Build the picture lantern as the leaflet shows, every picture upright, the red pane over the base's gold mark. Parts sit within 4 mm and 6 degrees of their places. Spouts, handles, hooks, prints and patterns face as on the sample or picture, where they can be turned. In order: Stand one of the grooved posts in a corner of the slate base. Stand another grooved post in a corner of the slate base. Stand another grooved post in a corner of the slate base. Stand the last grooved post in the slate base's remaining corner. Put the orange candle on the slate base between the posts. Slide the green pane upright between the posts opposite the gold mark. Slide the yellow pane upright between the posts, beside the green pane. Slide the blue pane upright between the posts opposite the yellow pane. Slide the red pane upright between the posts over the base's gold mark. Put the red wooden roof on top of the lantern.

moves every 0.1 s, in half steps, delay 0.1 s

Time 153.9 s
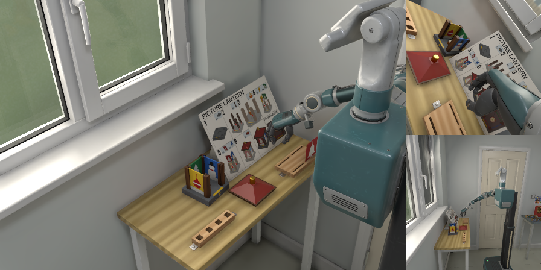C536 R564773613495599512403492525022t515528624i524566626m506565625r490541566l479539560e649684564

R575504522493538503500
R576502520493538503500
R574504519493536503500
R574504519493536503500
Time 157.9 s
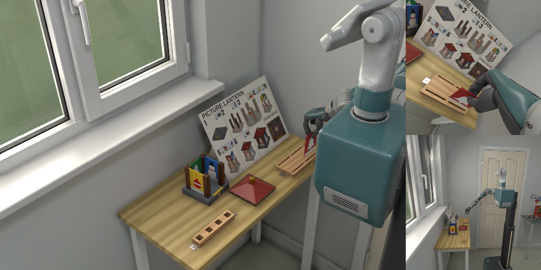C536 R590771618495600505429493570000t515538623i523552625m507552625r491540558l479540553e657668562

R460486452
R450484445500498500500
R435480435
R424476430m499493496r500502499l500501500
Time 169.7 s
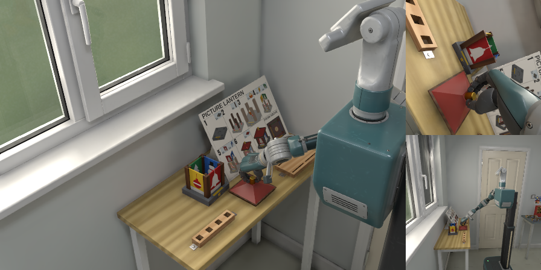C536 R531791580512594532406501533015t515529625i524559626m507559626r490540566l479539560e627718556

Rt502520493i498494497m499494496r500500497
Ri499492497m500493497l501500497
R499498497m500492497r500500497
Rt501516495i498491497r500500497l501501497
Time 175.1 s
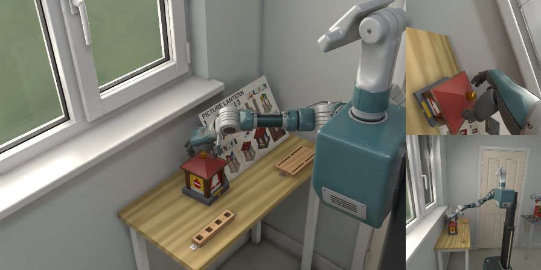C536 R488763584507594532403499524070t515504624i524589626m507589626r490541564l478539558e591715561

Rr500500502l500500502
Rr500499501
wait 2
R501488498
R502466497
R508446491
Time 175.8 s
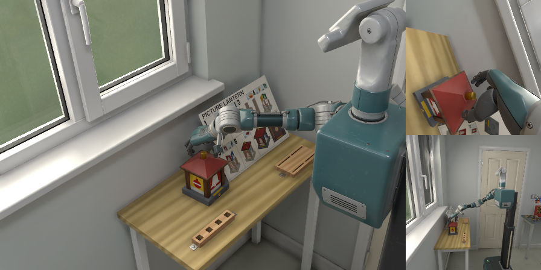C536 R488760584507594532403499524070t515504624i524589626m507590626r490540566l478539560e591714562

R520436482
R538440468500500500500
R556454453
R567468444
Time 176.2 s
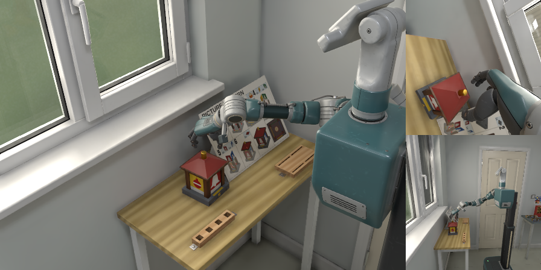C536 R493750580507594532403499524070t515504624i524589626m507590626r490540566l478539560e595712564

R570472443e558490510
R561476449
R547482459
R531488472
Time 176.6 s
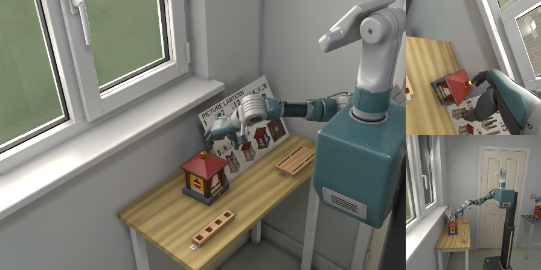C536 R507744569507594532403499524070t515504624i524589626m507590626r490540566l478539560e607710566

hold
R503498495
R499500497
hold
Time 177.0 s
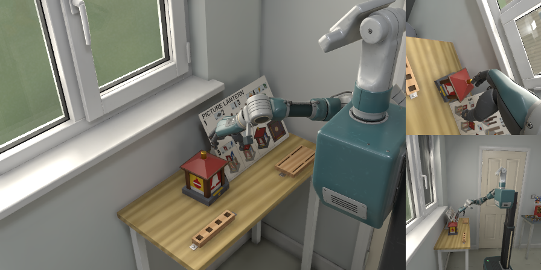C536 R510743567507595532403499524070t515504624i524589626m507590626r490540566l478539560e610710566

hold
hold
hold
hold
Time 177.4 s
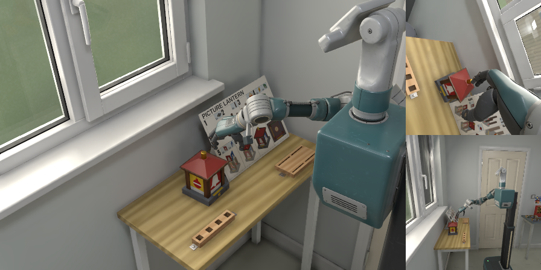C536 R510743567507595532403499524070t515504624i524589626m507590626r490540566l478539560e609710566

hold
hold
hold
hold
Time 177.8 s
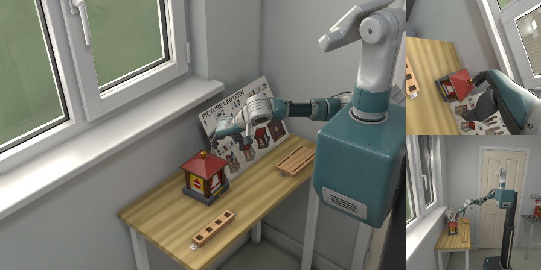C536 R510743567507595532403499524070t515504624i524589626m507590626r490540566l478539560e609710566

done
